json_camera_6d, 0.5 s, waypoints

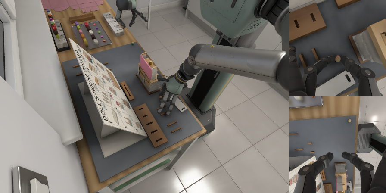R -93 -379 842, -3 58 81, 89 -36 29, 19, tips 0 -19 145, 23 103 129, 0 17 147, -23 103 129. L 84 0 791, -45 52 73, 1 -81 58, 9, tips 0 15 145, 23 -95 136, 0 -12 146, -23 -94 136. Base. Camera 1471, 5 -58 -81
{"right": {"position": [-0.093, -0.379, 0.842], "rotation": [-0.462, -0.728, 0.506, 0.886, -0.359, 0.293], "gripper": 0.019, "thumb": [0.000, -0.019, 0.145], "index": [0.023, 0.103, 0.129], "middle": [0.000, 0.017, 0.147], "ring": [-0.023, 0.103, 0.129]}, "left": {"position": [0.084, 0.000, 0.791], "rotation": [-0.893, -0.268, -0.361, 0.007, -0.812, 0.584], "gripper": 0.009, "thumb": [0.000, 0.015, 0.145], "index": [0.023, -0.095, 0.136], "middle": [0.000, -0.012, 0.146], "ring": [-0.023, -0.094, 0.136]}, "base": [0.000, 0.000, 0.000]}

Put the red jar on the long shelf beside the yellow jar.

{"right": {"position": [-0.093, -0.379, 0.842], "rotation": [-0.462, -0.728, 0.506, 0.886, -0.358, 0.293], "gripper": 0.019, "thumb": [0.000, -0.020, 0.145], "index": [0.023, 0.102, 0.129], "middle": [0.000, 0.018, 0.146], "ring": [-0.023, 0.102, 0.129]}, "left": {"position": [0.092, -0.018, 0.770], "rotation": [-0.898, -0.205, -0.389, -0.062, -0.817, 0.574], "gripper": 0.000, "thumb": [0.000, 0.008, 0.142], "index": [0.023, -0.081, 0.144], "middle": [0.000, -0.003, 0.142], "ring": [-0.023, -0.080, 0.144]}, "base": [0.000, 0.000, 0.000]}
